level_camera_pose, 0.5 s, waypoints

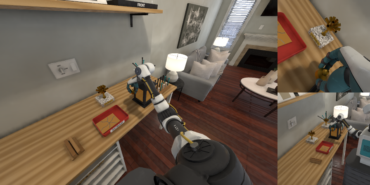R -42 448 571, 3 100 -1, -93 3 36, 22, tips 15 29 124, 24 66 125, 6 67 124, -10 41 57, -22 42 52. Base. Head -37 38. Camera 625, 0 62 78, 100 0 0
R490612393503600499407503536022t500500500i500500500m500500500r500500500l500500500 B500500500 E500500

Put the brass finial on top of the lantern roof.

R501588410501600498403501525007t502517495i498492498m500492497l500500499
